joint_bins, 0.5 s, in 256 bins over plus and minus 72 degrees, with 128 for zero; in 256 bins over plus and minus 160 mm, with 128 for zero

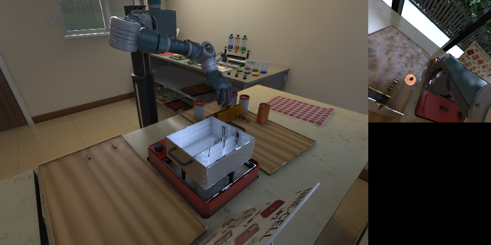R joints 91 55 -108 114 43 -72 94, 554 -206 929, 3 0 -100, 93 -37 3, 14, tips 15 32 125, 24 61 126, 6 61 125, -10 40 66, -21 39 60. Torso joints 713. Base. Camera 831 -929 1277, -47 72 -50, 84 54 -2

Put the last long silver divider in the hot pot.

120 101 126 131 124 109 157 37 128 128 128 128 128 128 128 128 128 128 128 128 128 128 128 128 128 128 128
